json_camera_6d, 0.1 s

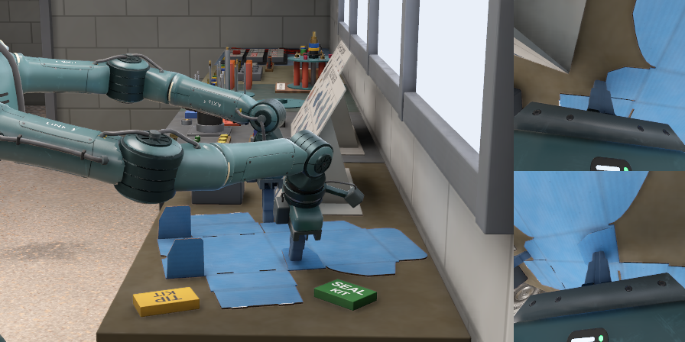R 67 141 1472, -7 81 58, 16 58 -80, 0. L 23 93 1722, 1 97 24, 11 24 -96, 0. Base. Camera 1305, 0 -97 -23
{"right": {"position": [0.067, 0.141, 1.472], "rotation": [0.984, -0.033, 0.173, 0.159, 0.584, -0.796], "gripper": 0.000}, "left": {"position": [0.023, 0.093, 1.722], "rotation": [0.994, -0.034, 0.108, 0.113, 0.241, -0.964], "gripper": 0.000}, "base": [0.000, 0.000, 0.000]}

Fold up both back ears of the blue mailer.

{"right": {"position": [0.067, 0.153, 1.478], "rotation": [0.985, -0.035, 0.171, 0.159, 0.585, -0.795], "gripper": 0.000}, "left": {"position": [0.023, 0.094, 1.719], "rotation": [0.994, -0.033, 0.107, 0.112, 0.238, -0.965], "gripper": 0.000}, "base": [0.000, 0.000, 0.000]}
